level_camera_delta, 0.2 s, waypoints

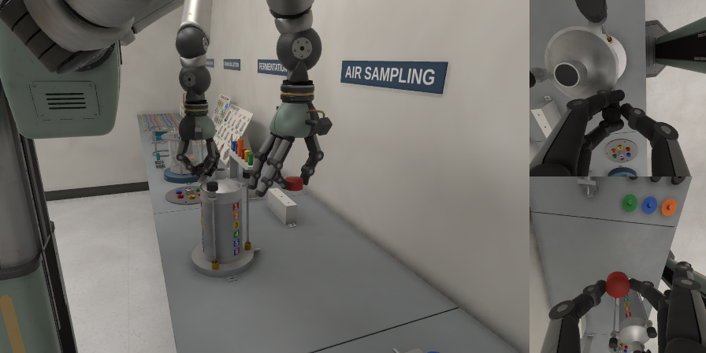R 60 214 622, 1 100 1, -86 1 -51, 28, tips 0 -24 145, 23 87 142, 0 22 146, -23 77 145. L -171 279 872, -1 100 0, -99 -1 -16, 23, tips 0 13 143, 23 0 142, 0 -28 149, -23 3 140. Base. Camera 527, 1 32 95, 100 -2 0

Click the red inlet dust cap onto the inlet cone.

R476501529500500500485t500525490i500502498m500460478r500500500 L500499498500500500499t500501500i500499500m500501499r500499500 B500500500
